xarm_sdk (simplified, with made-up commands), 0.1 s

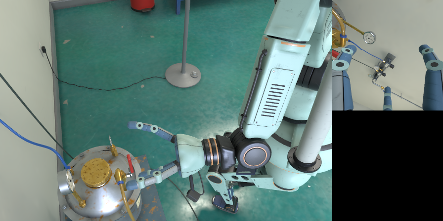R 263 502 1031, 85 52 -11, 9 7 99, 142, tips 0 -81 147, 71 41 147, -71 41 147. Camera 84 705 1529, 29 -56 -77, -89 -45 0
arm.set_servo_cartesian([262.9, 502.2, 1030.8, 96.4, 1.0, 121.5])
arm.set_gripper_position(850)
arm.move_thumb(0.0, -81.2, 146.5)
arm.move_index(70.7, 40.8, 146.7)
arm.move_middle(-70.8, 40.8, 146.7)

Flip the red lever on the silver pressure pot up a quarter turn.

arm.set_servo_cartesian([261.0, 505.8, 1034.8, 96.4, 1.0, 121.5])
arm.move_thumb(0.0, -81.6, 146.4)
arm.move_index(70.7, 40.7, 146.8)
arm.move_middle(-70.7, 40.7, 146.8)
